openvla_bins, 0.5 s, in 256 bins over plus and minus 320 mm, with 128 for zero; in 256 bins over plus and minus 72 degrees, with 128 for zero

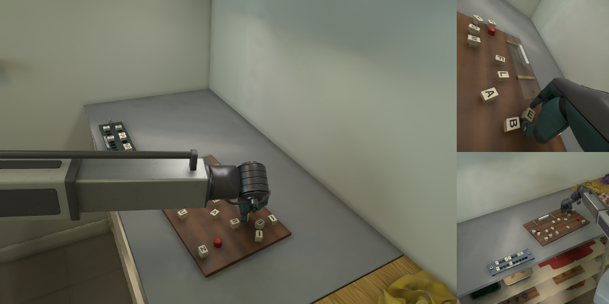R 48 173 878, -7 84 54, 23 -51 83, 13, tips 15 25 122, 15 70 123, 6 36 87, -8 31 79, -18 32 70. Base. Camera 654, 6 -84 -54

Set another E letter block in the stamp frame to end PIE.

128 128 128 128 128 128 0 128 131 127 129 124 128 128 128 128 128 128 128 128 128 128 128 128 128
